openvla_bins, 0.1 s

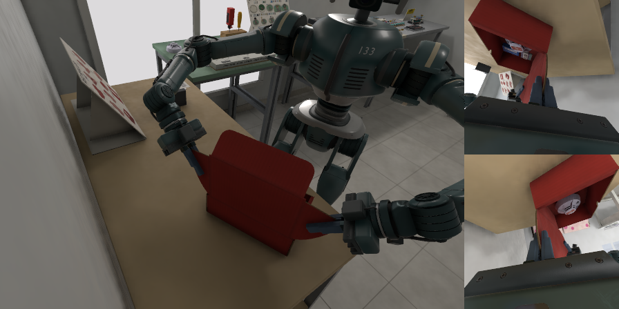R -79 39 653, 50 86 7, 73 -46 51, 2. L 174 152 547, -75 25 61, -35 64 -69, 2. Base. Camera 620, 8 -75 -66

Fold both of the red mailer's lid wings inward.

131 127 130 127 145 146 0 128 127 129 131 119 120 0 128 128 128
